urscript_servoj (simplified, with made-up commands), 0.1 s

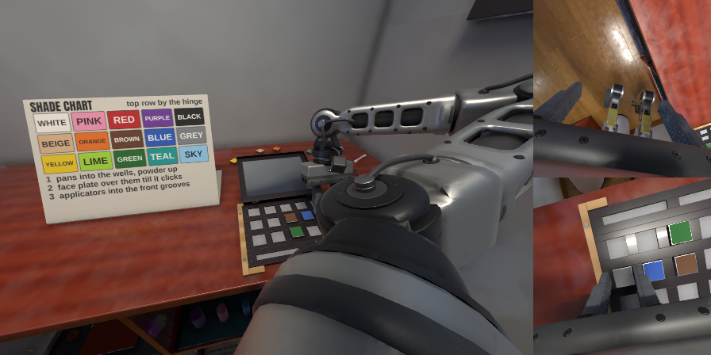R joints 66 132 -77 129 -67 89 -135, 118 -436 30, -21 24 -95, 76 65 0, 33. L joints 139 27 -115 81 -49 97 -133, 442 147 253, 0 0 -100, 0 -100 0, 110. Torso joints 220. Base. Head -60 34. Camera 84 -77 351, 41 -72 -57, -87 -50 0
right: servoj([1.1551, 2.3093, -1.3430, 2.2572, -1.1711, 1.5589, -2.3496])
right: rq_move(179)
left: servoj([2.4181, 0.4794, -2.0133, 1.4197, -0.8516, 1.6993, -2.3237])
left: rq_move(0)
set_torso([0.220])
set_base([0.000, 0.000, 0.0000])
set_head([-1.0520, 0.6013])

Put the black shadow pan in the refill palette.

right: servoj([1.1596, 2.3358, -1.3060, 2.1890, -1.1559, 1.6033, -2.4082])
set_base([0.000, 0.000, 0.0002])
set_head([-1.0495, 0.6001])
